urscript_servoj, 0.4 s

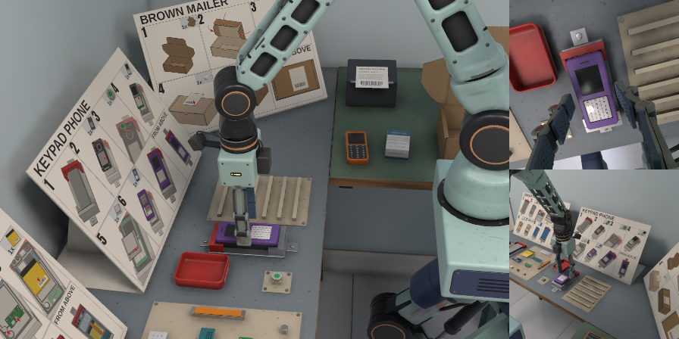R joints 11 24 17 119 -12 39 13, 440 25 59, -1 -1 -100, 2 -100 1, 62. Torso joints 303. Camera 242 895 870, 16 -78 -61, -99 -16 -5
servoj([0.1936, 0.4188, 0.3020, 2.0839, -0.2051, 0.6729, 0.2269])
rq_move(140)
set_torso([0.303])

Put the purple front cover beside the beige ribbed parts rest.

servoj([0.1956, 0.4276, 0.3011, 2.0944, -0.2096, 0.6460, 0.2192])
